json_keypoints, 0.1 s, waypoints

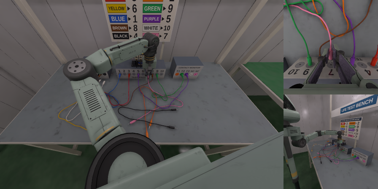R 708 -229 63, 0 0 -100, 31 95 0, 11. Base. Head -18 52. Camera 228 -23 525, 59 -19 -79, -31 -95 0
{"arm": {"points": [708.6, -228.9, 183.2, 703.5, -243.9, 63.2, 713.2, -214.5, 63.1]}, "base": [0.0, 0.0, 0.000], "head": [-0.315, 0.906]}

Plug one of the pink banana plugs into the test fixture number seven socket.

{"arm": {"points": [711.1, -229.4, 180.2, 708.3, -239.6, 60.2, 714.6, -220.3, 60.2]}, "base": [-0.2, 0.0, 0.000], "head": [-0.311, 0.905]}
